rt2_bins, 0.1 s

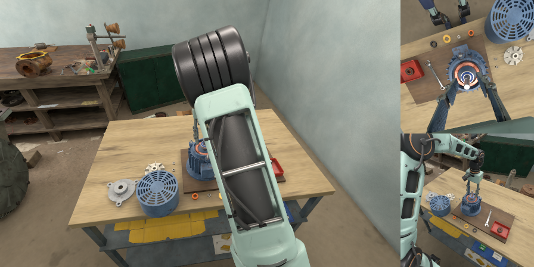R 574 40 192, -1 -1 -100, 1 100 -1, 54. Base. Head -7 40. Camera 4 125 710, 76 -9 -65, -11 -99 0

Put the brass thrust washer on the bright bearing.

0 128 128 139 128 128 128 156 128 128 128 128 128
